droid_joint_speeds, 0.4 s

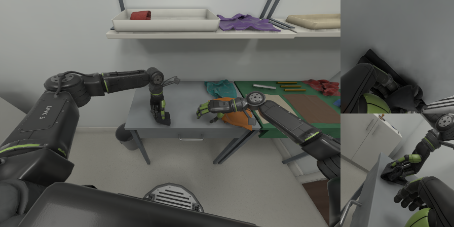R joints 61 45 -67 86 123 -59 -70, 484 -104 831, 1 37 -93, 0 93 37, 62, tips 15 8 124, 21 85 126, 4 85 125, -13 86 121, -28 88 109. L joints 87 32 -97 83 95 -83 73, 466 118 816, -65 -27 -71, -66 -27 70, 8, tips 15 -37 122, 21 -61 124, 5 -61 124, -13 -58 122, -28 -60 110. Torso joints 338. Base. Head 10 50. Camera 99 13 1302, 63 11 -77, 17 -98 0

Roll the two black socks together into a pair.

[0.01, 0.00, 0.00, 0.01, 0.00, 0.00, 0.01, 0.36, 0.000, 0.000, 0.000, 0.000, 0.000, 0.000, 0.000, 0.000, 0.000, 0.000, 0.000, 0.000, 0.000, 0.000, 0.000, -0.02, 0.07, -0.04, -0.16, 0.23, 0.06, 0.28, 0.95, 0.000, 0.000, 0.000, 0.000, 0.000, 0.000, 0.000, 0.000, 0.000, 0.000, 0.000, 0.000, 0.000, 0.000, 0.000, -0.005, 0.000, 0.000, 0.000, 0.00, 0.00]
